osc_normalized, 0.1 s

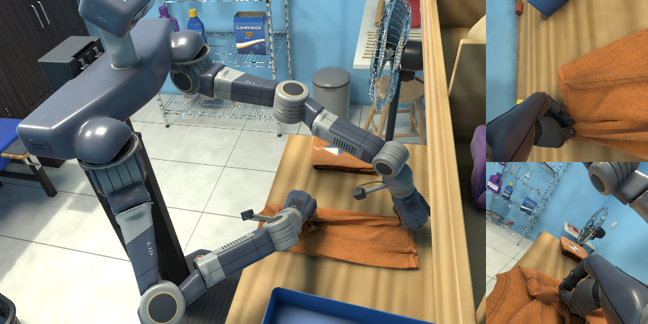R 413 28 44, -3 42 -91, 12 90 41, 0, tips 14 39 124, 21 50 125, 6 51 125, -12 47 122, -27 49 110. L 703 65 28, 1 49 -87, -61 70 38, 0, tips 16 -39 125, 22 -53 126, 5 -51 127, -12 -47 122, -28 -49 109. Base. Camera 605 -729 922, -30 70 -65, 95 30 -12

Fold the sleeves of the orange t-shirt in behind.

[0.000, 0.000, 0.000, 0.000, 0.000, 0.000, 1.00, 0.000, 0.000, 0.000, 0.000, 0.000, 0.000, 0.000, 0.000, 0.000, 0.000, 0.000, 0.000, 0.000, 0.000, 0.000, -0.001, -0.003, -0.002, 0.000, 0.000, 0.000, 1.00, 0.000, 0.000, 0.000, 0.000, 0.000, 0.000, 0.000, 0.000, 0.000, 0.000, 0.000, 0.000, 0.000, 0.000, 0.000, 0.000, 0.000, 0.000]
